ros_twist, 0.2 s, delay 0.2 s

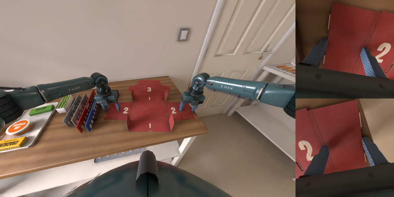R 521 -242 15, 0 7 -100, 0 -100 -7, 67. L 523 220 15, 0 -7 -100, 1 -100 7, 67. Base. Head 0 42. Camera 112 0 474, 74 0 -67, 0 -100 0

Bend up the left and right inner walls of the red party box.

right_twist: {linear: {x: 0.001, y: 0.011, z: 0.042}, angular: {x: 0.00, y: 0.00, z: 0.00}}
right_gripper: {position: 0.065}
left_twist: {linear: {x: 0.001, y: 0.000, z: 0.042}, angular: {x: 0.00, y: 0.00, z: 0.00}}
left_gripper: {position: 0.065}
cmd_vel: {linear: {x: 0.000, y: 0.000}, angular: {z: 0.00}}
head: {pan: 0.00, tilt: 0.00}
